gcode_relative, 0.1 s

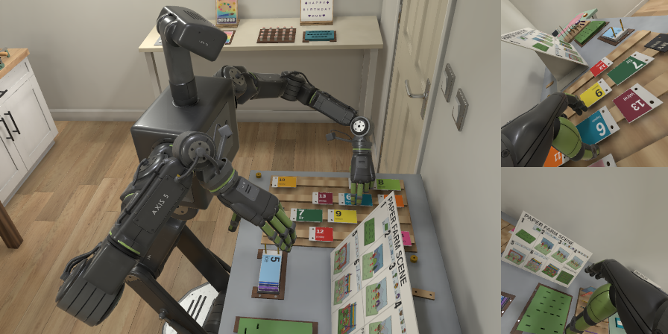R 302 -307 420, 0 0 -100, 100 0 0, 96, tips 15 -12 123, 21 106 124, 4 106 125, -13 107 122, -28 104 102. L 442 261 44, 1 -1 -100, -17 99 -1, 66, tips 15 -6 125, 24 -87 125, 7 -87 126, -10 -40 66, -21 -39 59. Base. Camera 506 -874 1069, -27 73 -63, 95 30 -7

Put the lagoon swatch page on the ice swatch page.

T2 G91 G1 X-0.1 Y-0.1 Z-5.5 A0.0 B0.0 C0.3 S65.8
